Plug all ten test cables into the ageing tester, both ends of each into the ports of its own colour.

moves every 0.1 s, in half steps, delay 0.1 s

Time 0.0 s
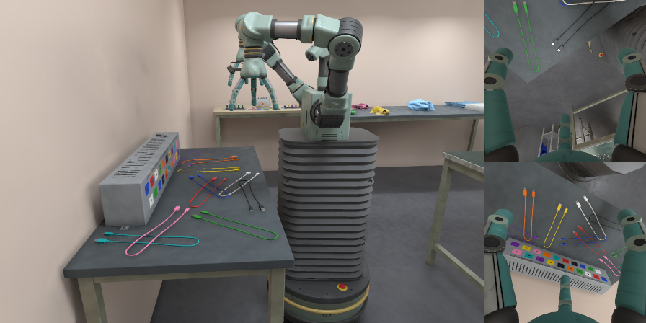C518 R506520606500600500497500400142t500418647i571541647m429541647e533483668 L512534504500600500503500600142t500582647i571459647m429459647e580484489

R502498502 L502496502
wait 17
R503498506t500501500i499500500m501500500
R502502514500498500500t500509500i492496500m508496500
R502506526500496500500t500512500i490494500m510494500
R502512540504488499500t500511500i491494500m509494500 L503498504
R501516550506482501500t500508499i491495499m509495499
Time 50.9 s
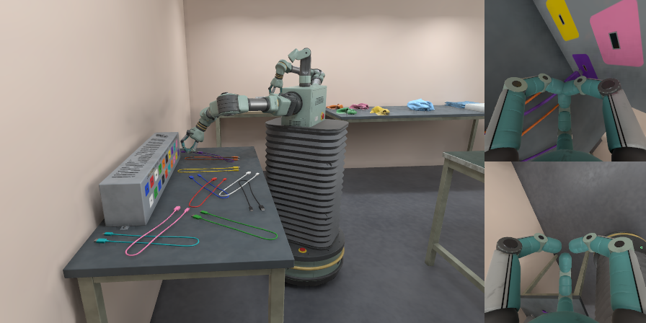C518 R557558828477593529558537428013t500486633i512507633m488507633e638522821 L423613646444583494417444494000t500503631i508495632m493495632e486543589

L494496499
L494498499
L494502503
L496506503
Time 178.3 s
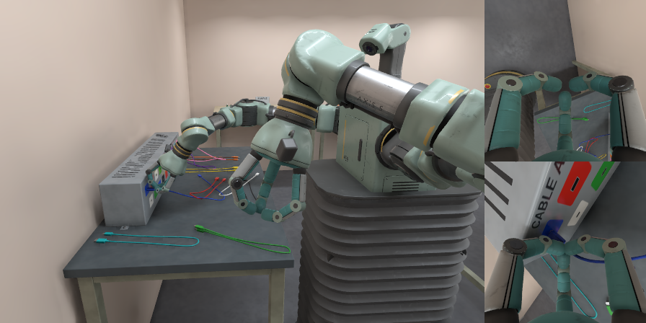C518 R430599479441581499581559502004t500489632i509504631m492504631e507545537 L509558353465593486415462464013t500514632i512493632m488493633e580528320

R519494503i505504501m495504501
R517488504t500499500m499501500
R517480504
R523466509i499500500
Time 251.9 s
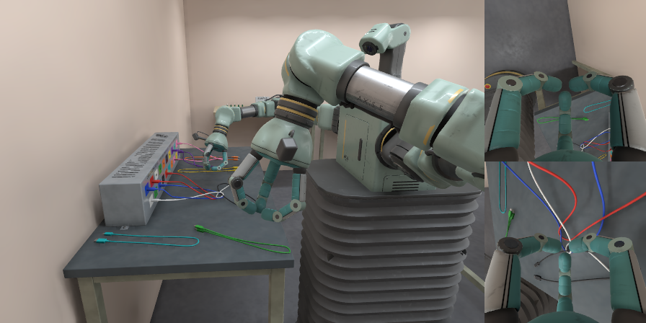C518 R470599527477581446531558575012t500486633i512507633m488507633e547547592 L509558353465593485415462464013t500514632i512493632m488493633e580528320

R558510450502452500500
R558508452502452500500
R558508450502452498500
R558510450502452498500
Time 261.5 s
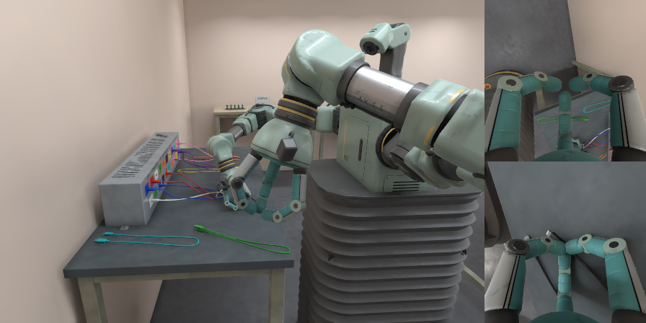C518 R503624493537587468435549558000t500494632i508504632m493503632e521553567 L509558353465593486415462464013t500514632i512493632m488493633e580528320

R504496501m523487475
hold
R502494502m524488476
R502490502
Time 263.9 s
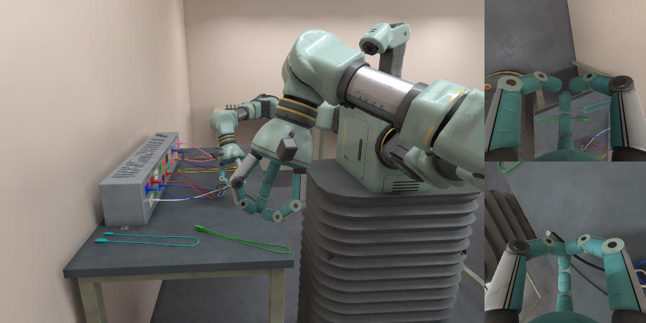C518 R498600492523586455460550577000t500495631i507503632m493503632e527544574 L509558353465593486415462464013t500514632i512493632m488493633e580528320

R444462520498546500500
R441472524498548500500
R437478529498548500500e509490509
R438486533498546500500
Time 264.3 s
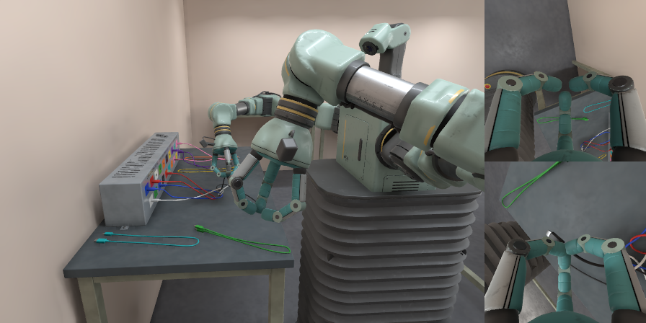C518 R488594494510586450483551584000t500495631i507503632m493503632e529542577 L509558353465593486415462464013t500514632i512493632m488493633e580528320

R438488535498546500500
R441492539498546502500
R443494542498548502500
R446498546498548502500
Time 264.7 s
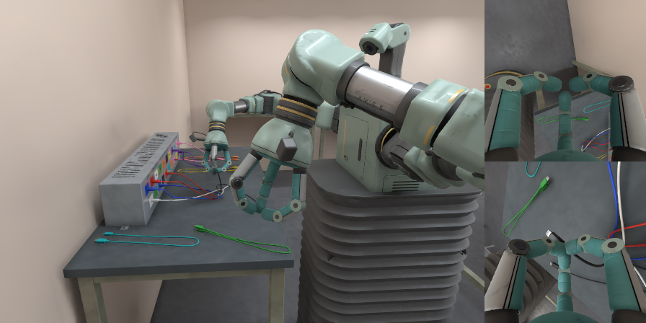C518 R476592500496585448507552585000t500495631i507503632m493503632e531541578 L509558353465593486415462464013t500514632i512493632m488493633e580528320

R448500548498546500500
R450500549500546500500
R451502551500546502500
R453504553500548502500
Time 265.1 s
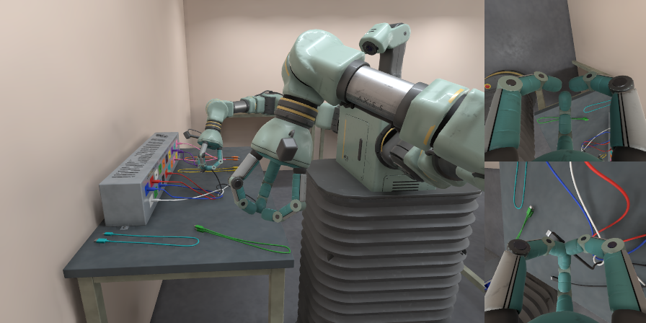C518 R466592508481585450530553579000t500495631i507503632m493503632e533542581 L509558353465593485415462464013t500514632i512493632m488493633e580528320

R455506553498548502500
R457506554498548502500
R457508556498546502500
R459508556500546502500
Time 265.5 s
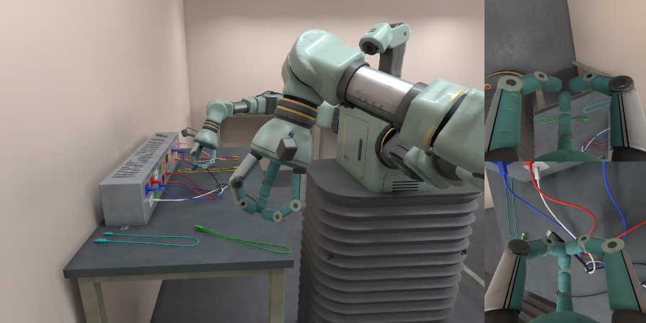C518 R458593517468584457550554568000t500495631i507503632m493503632e535542583 L509558353465593486415462464013t500514632i512493632m488493633e580528320

R460510558500546502500
R459512556500546502500
R459516556500548502500
R461518554500548502500
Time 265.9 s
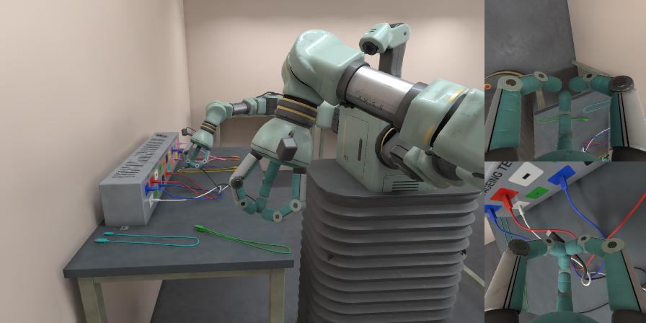C518 R450595527456584468566554551000t500495631i507503632m493503632e536543583 L509558353465593485415462464013t500514632i512493632m488493633e580528320

R461520552500548502500
R460526548500546502500e482506484
R462534544498546502500e481508482
R466544533500546502500
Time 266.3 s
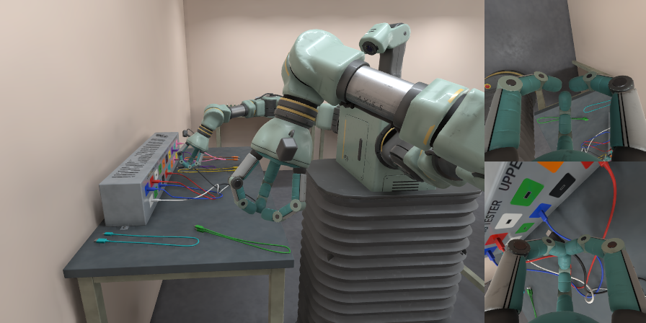C518 R442599537449584481578555531000t500495631i507503632m493503632e535545582 L509558353465593485415462464013t500514632i512493632m488493633e580528320

R471552522500544502500
R469554510500534502500
R467552507
R464536503
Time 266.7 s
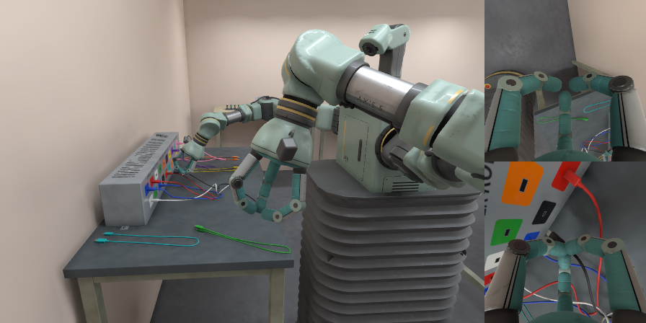C518 R435609542445583495583556509000t500495631i507503632m493503632e529549577 L509558353465593485415462463013t500514632i512493632m488493633e580529320

R468518500
R480504499
hold
hold
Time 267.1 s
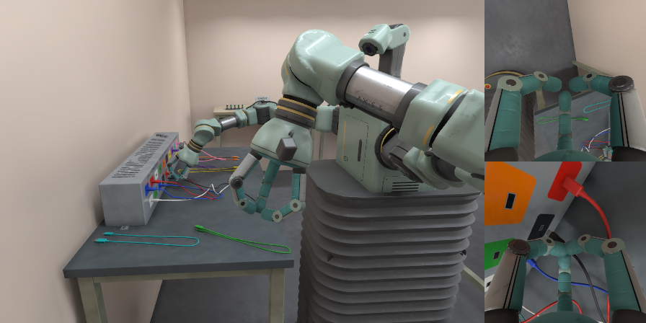C518 R430613542444583496583556507000t500495631i507503632m493503632e526551574 L509558353465593485415462464013t500514632i512493632m488493633e580529320

hold
hold
hold
R498496500
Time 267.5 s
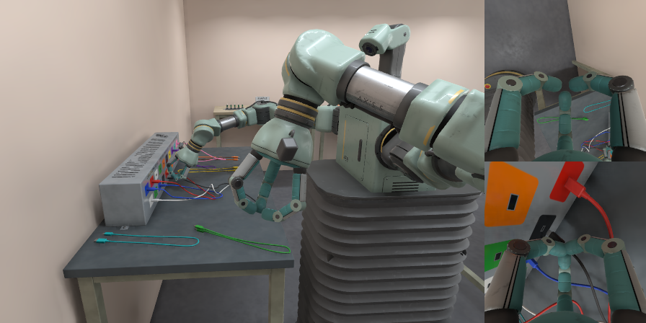C518 R430613542444583496583556508000t500495631i507503632m493503632e526551574 L509558353465593485415462464013t500514632i512493632m488493633e580529320

R494496499
R490496497
R490498497
R492500497
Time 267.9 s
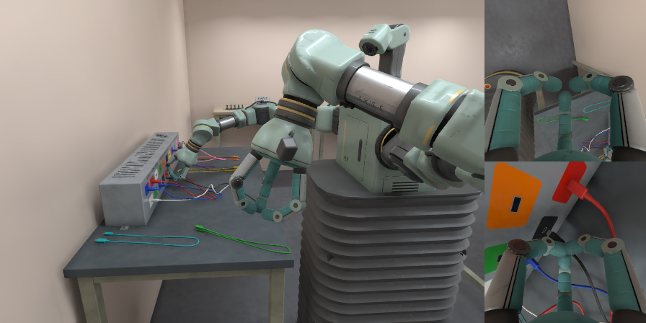C518 R429613542444583496583556508000t500495631i507503632m493503632e525551572 L509558353465593485415462464013t500514632i512493632m488493633e580529320

R495502495
R497504494
R499506494
R497504496
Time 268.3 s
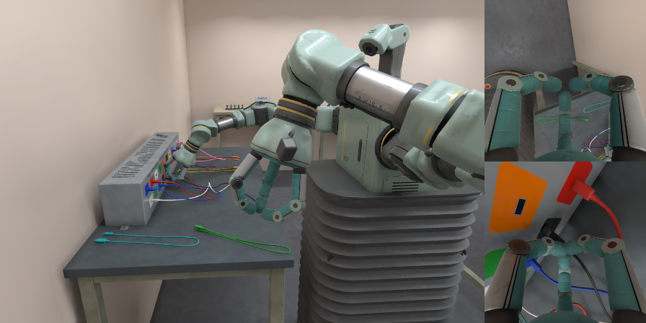C518 R427613541444583496583556508000t500495631i507503632m493503632e524551571 L509558353465593485415462464013t500514632i512493632m488493633e580529320

R496500499
R492496501
R492492501
R490488501
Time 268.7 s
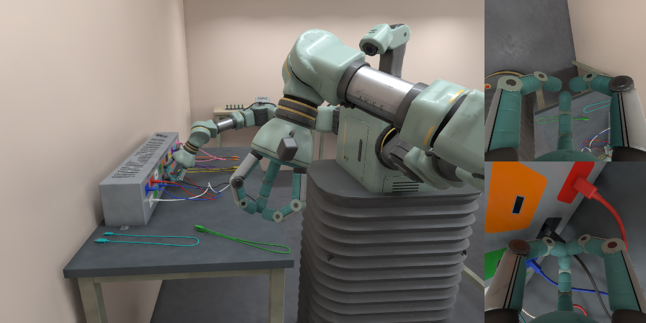C518 R427614540444583496583556508000t500496631i507503632m493503632e524552571 L509558353465593486415462464013t500514632i512493632m488493633e580529320

R488488500t500516486
R488488500m524487476
R486492500
hold
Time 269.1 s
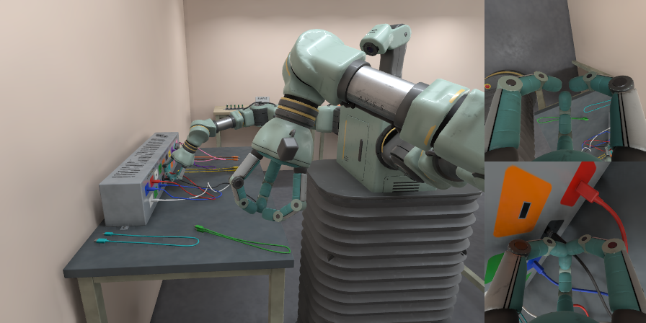C518 R426613541445583496583555507000t500496631i507504632m493504632e523551569 L509558353465593486415462464013t500514632i512493632m488493633e580529320

hold
Rt500516485i476486475
hold
hold
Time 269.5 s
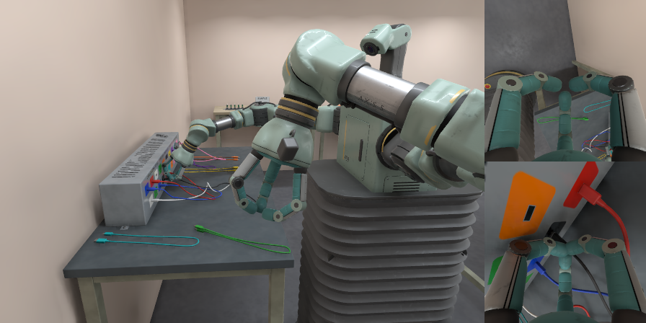C518 R425612541444583496583556507000t500496631i507504632m493504632e523551569 L509558353465593486415462464013t500514632i512493632m488493633e580529320

hold
hold
R490498499501500504500
R488498498499500508500
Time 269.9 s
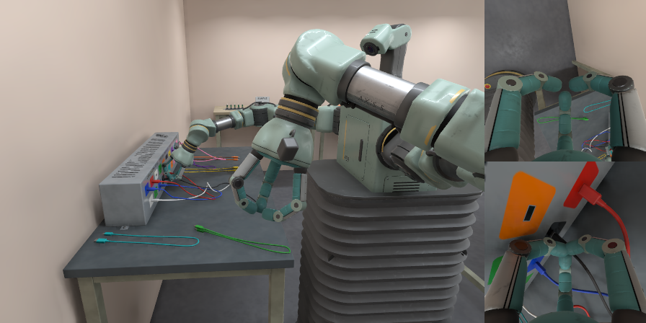C518 R425612541444583496582556507000t500496631i507504632m493504632e523551569 L509558353465593485415462464013t500514632i512493632m488493633e580529320

R484498498500500512500
R481496497500500512500
R477494497499500510500
R473494498
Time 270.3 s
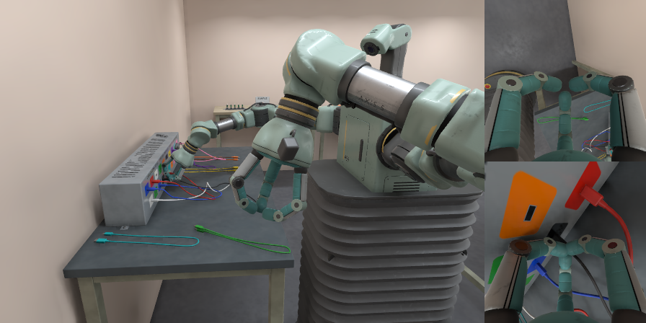C518 R425612541439579496579561507000t500497631i507505632m493504632e524553571 L510558353465593486415462464013t500514632i512493632m488493633e580529320

R474496500
R476500501i476485476
R484500502
R492500501
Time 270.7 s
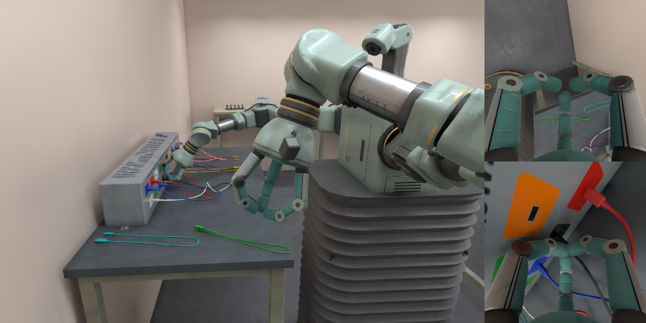C518 R424612541438578496578562507000t500498631i507506632m493505631e523553570 L510558353465593486415462464013t500514632i512493632m488493633e580529320

R500500500
R506500501
R506500501
R502498500500500502500
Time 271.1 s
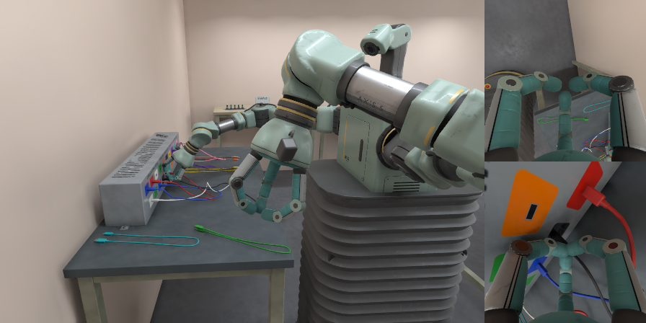C518 R425613541438578496578562507000t500498631i507505632m493505632e524553572 L509558353465593485415462464013t500514632i512493632m488493633e580529320

hold
hold
hold
R504498499t500515486
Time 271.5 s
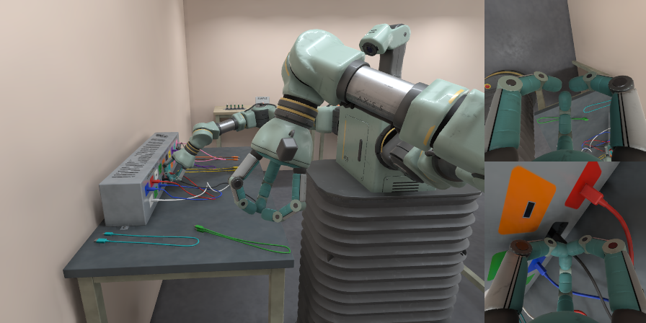C518 R425613541437578496578563507000t500497631i507505632m493504632e525553572 L509558353465593485415462463013t500514632i512493632m488493633e580529320

R508500501t500509491i483489484m518489484
R510500503t500496498i496497495m504497495
R512500502t500487501i506503500m494504500
R514498502t500488502i508506501m492506501
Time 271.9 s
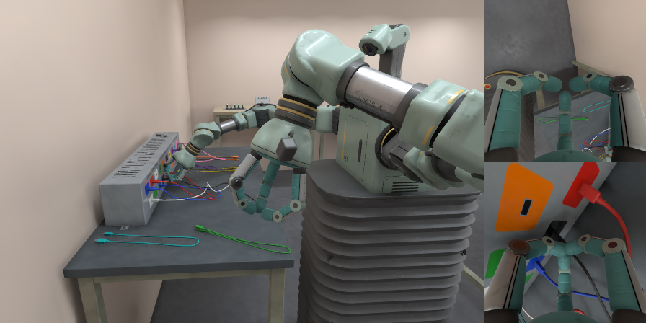C518 R426613541437578496577563507000t500494631i507503632m493503631e525553573 L509558353465593485415462464013t500514632i512493632m488493633e580529320

R518496501t500491502i509506502m491507502
R518488501i505503501m495503501
R518478501i501501500
R518462501
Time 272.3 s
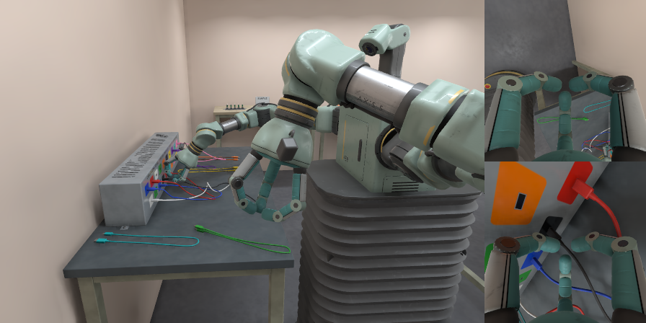C518 R428612541437578496577563507019t500483632i515509633m485509633e527553575 L509558353465593485415462464013t500514632i512493632m488493633e580529320

R520444501500498500500m501500500
R530426498500492500500
R543418492500484498500t500502500i498498500m503498500
R561424486500472498500t500505497i494496496m506496496e537462535
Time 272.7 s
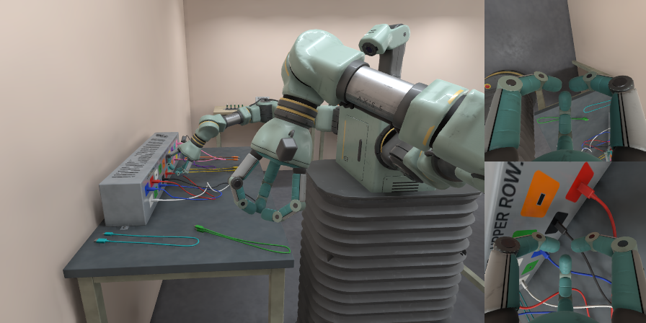C518 R432603541437578495577563509018t500483632i515509633m485509632e530549578 L509558353465593486415462464013t500514632i512493632m488493633e580529320

R572440478500462498500t500502500i498499500m502499500e544468538
R581464473499456496500t500505497i493496495m507496495
R586486468499454496500t500498502i501501502m498501502
R588500464499454496500t500499502m498501502
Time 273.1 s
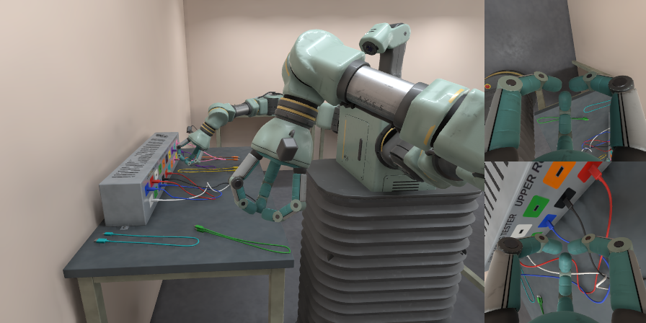C518 R444594536441579482574562525007t500488631i510506630m491506630e537543585 L509558353465593485415462464013t500514632i512493632m488493633e580528320

R588506462500452498500t500498502
R588512462502452498500
R588512462502452498500
R587512460501454496500
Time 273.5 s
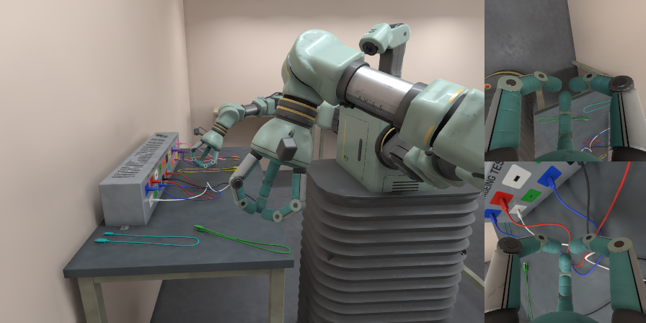C518 R461596529451580465564560548012t500486633i512507632m488507633e547545592 L509558353465593485415462464013t500514632i512493632m488493633e580528320

R587512460501454496500
R587514460501454496500
R585514460502452498500
R585514460502452498500
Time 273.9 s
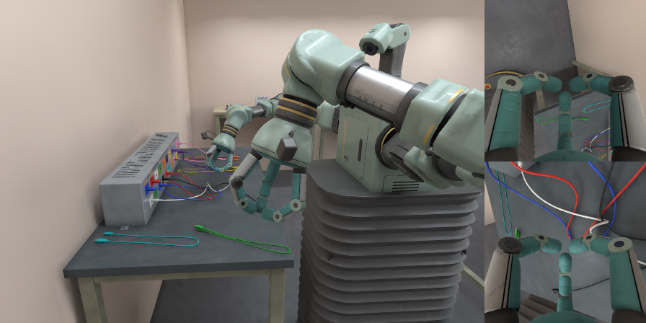C518 R476598521463581454549559564012t500486633i512507632m488507633e551546594 L509558353465593485415462464013t500514632i512493632m488493633e580528320

R585514460502454498500e511500507
R587512460502454498500
R587512460502454498500
R587512460502452498500
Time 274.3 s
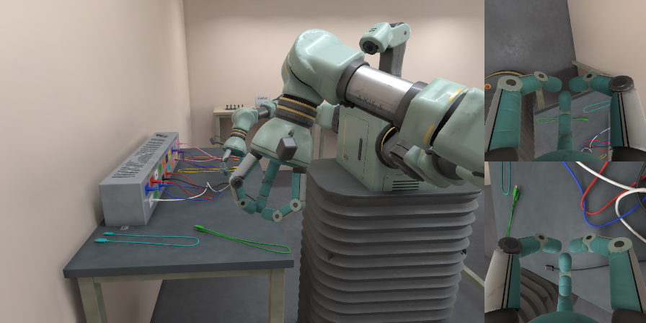C518 R489601515476582448533557575012t500486633i512507632m488507633e553546595 L509558353465593485415462464013t500514632i512493632m488493633e580528320

R585514458502452498500
R585514458502454498500
R585516458504454497500
R581520460504454499500
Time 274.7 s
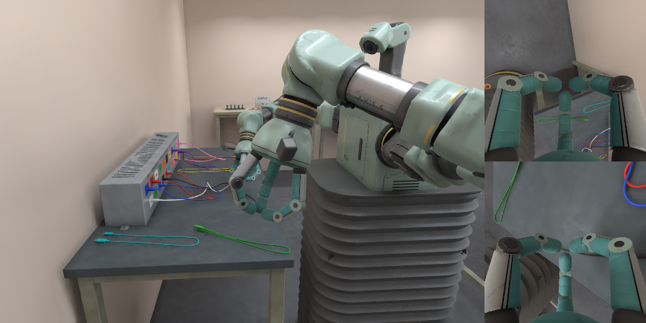C518 R506604507494583444509556582012t500486633i512507632m488507633e552547595 L509558353465593485415462464013t500514632i512493632m488493633e580528320

R574524466504452499500
R563530471502452500500
R549536477502454500500e465506479 Le496500503
R532542485502464500500e467508480
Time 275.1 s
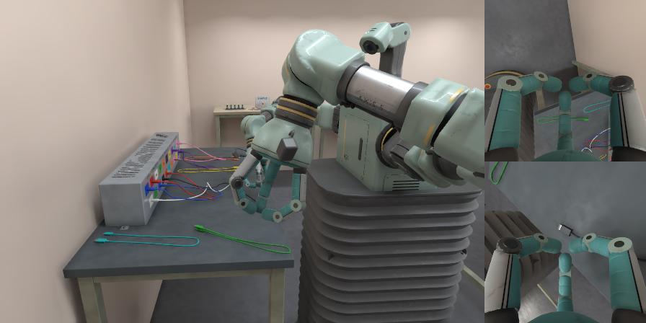C518 R517608502507584446488554583012t500486633i512507632m488507633e549548593 L509558353465593485415462464013t500514632i512493632m488493633e580528320

R517542492502476500500
R506528497500488500500
R504514499
hold
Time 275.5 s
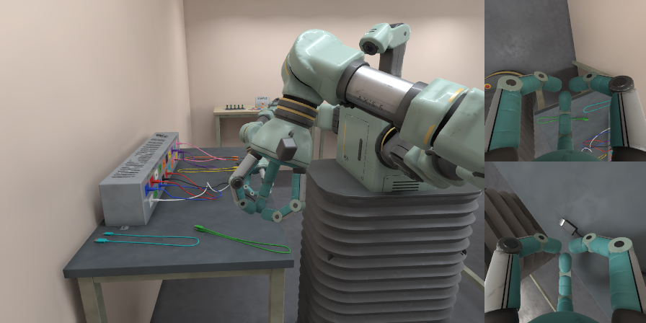C518 R520615500515584448476554581012t500486633i512507632m488507633e545550590 L509558353465593486415462464013t500514632i512493632m488493633e580528320

hold
hold
R495510493500498500500
R488522486
R485534482500496500500
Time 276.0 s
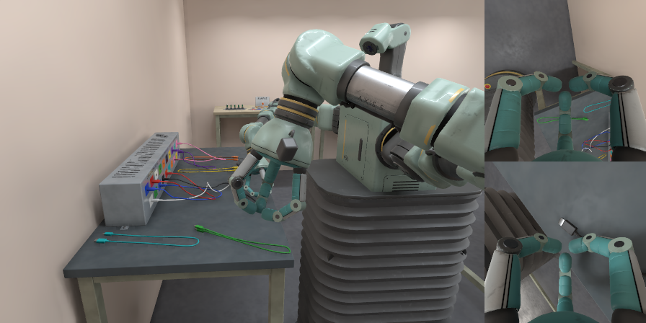C518 R520615500515584448476554581012t500486633i512507632m488507633e544550590 L509558353465593485415462464013t500514632i512493632m488493633e580528320

R488536486
R495534491
R499526496t500504500i497498500m504498500
R502518500t500505500i496497500
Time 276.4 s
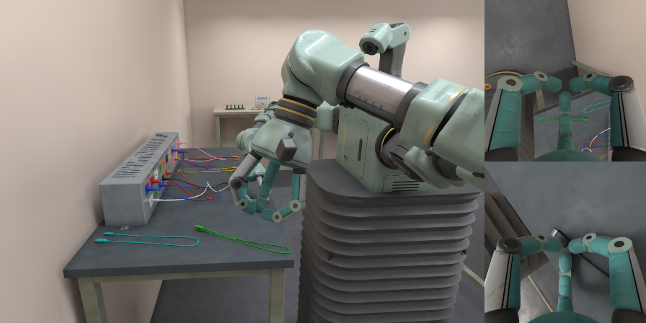C518 R517622497516584449475554580012t500486633i512507632m488507633e540553587 L509558353465593486415462464013t500514632i512493632m488493633e580528320

R503510504t500505500m504497500
R503506504t500505500i496498500m504498500
R501506504t500500501i495498500m504498500
Rt500499500i499501500m505498500
